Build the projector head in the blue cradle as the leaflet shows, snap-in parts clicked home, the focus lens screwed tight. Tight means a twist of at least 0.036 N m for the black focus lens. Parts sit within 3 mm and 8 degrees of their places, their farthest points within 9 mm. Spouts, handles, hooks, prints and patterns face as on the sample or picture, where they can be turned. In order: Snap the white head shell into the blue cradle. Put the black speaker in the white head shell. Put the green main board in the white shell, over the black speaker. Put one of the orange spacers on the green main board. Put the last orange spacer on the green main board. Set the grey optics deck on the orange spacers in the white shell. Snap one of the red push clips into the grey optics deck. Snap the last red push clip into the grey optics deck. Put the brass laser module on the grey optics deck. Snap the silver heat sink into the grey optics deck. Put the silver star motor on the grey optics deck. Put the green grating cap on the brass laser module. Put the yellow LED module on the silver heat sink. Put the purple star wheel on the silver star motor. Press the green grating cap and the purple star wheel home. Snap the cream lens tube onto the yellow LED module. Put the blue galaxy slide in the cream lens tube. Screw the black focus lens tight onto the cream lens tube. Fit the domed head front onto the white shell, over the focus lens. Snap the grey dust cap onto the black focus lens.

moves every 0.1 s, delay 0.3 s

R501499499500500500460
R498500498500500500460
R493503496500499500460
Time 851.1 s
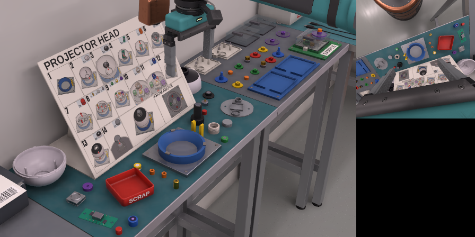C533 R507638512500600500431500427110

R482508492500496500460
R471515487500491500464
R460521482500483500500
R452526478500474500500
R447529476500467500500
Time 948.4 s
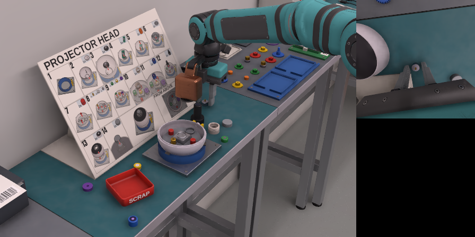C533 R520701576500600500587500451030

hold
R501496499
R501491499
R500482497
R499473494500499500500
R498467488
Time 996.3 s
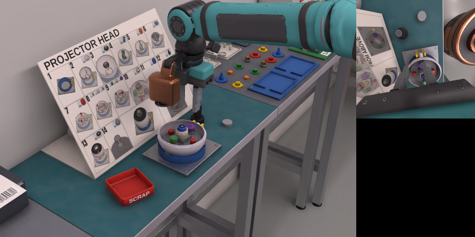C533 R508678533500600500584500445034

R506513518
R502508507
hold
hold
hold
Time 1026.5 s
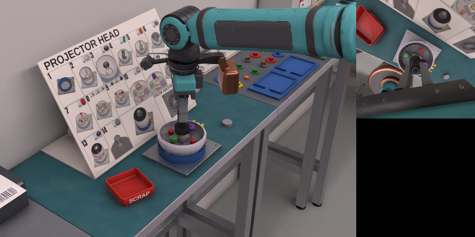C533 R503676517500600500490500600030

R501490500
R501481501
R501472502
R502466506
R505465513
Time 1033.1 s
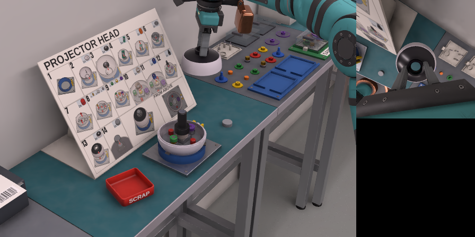C533 R519669595489599499490500599040

R491487442500499500500
R485488438
R483489437
R482490436500499500500
R482490436
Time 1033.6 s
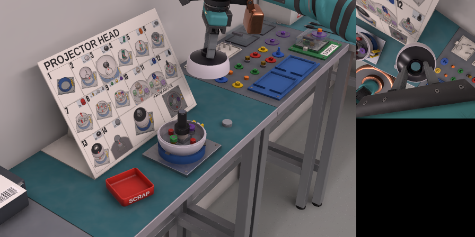C533 R521662575489599499489500599040

R482490437500498500500
R482490437
R482491437
R483490438
R484493442499499500500
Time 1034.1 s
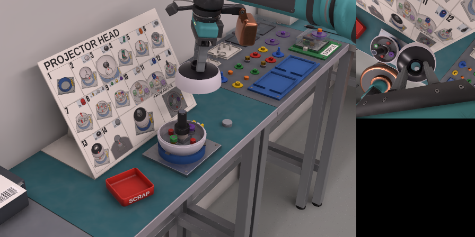C533 R513658548490599499487499599040

R486496450
R490501464
R494505478
R498504490
R500502496
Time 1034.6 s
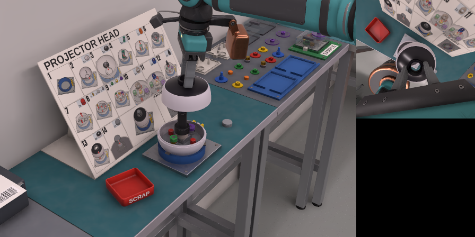C533 R505655522490599499486499599040

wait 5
R501499500
hold
hold
R501504500
R501510500
R501522500
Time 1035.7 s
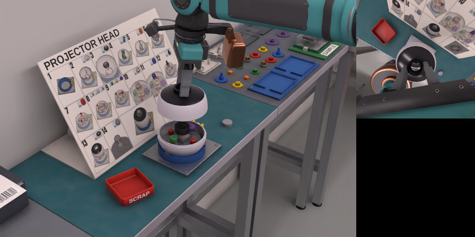C533 R503657517490599498486500599040

R501530500
R501536500
R500535500
R500528499
R501519499
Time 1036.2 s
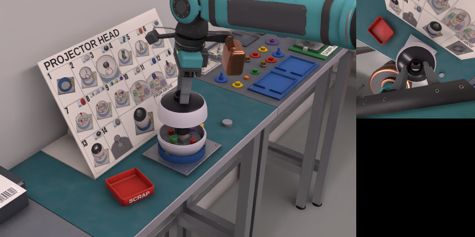C533 R503663517490599498486500599040

R501510499
R501506500
R501507500
R501509500
R501513500
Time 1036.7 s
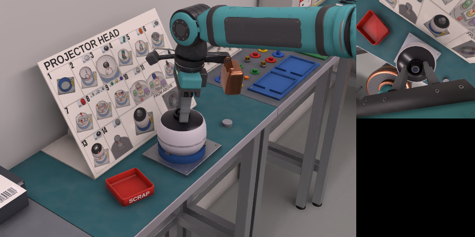C533 R503675517490599498486500599040

R500516500500500500500
R501516500
R501515500
R501508500
R500502500
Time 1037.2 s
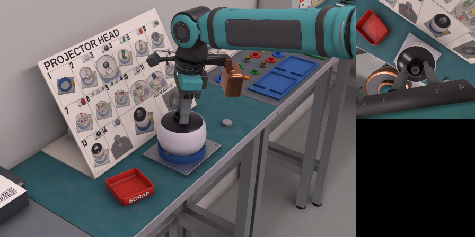C533 R503676517489599499485500599040

R501500500
hold
hold
R501500500500501499510
R501500500500501499508
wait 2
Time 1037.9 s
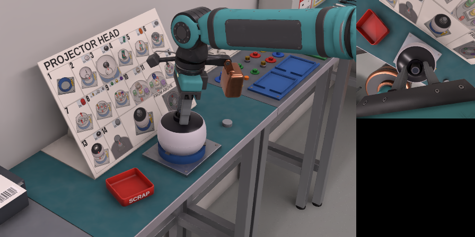C533 R503676517489599498485500599040

hold
R500494499
R501487499
R506481500
R513479501
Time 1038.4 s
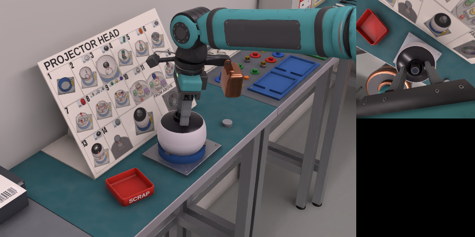C533 R503676517490599498486500599048

R524488504
R533500508500500498490
R539514518501500497500
R539522529501500496500
R537527540501500496500
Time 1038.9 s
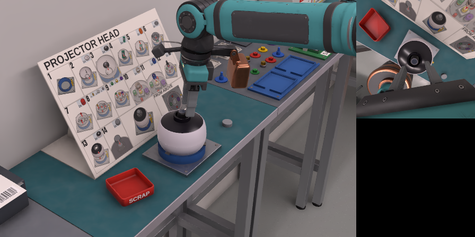C533 R508670518490599498486500599048

R535529546501500496500
R533531549501500496500
R531532549501500496500
R527532544501500496500
R522532537501500497500
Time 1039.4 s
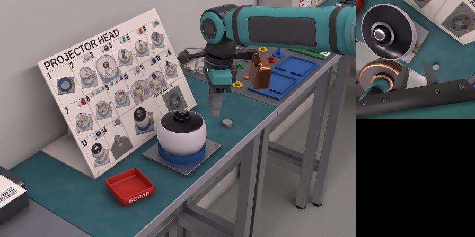C533 R524681532495600499485500599038

R514527525
R508520514
R503511505501500499500
hold
hold
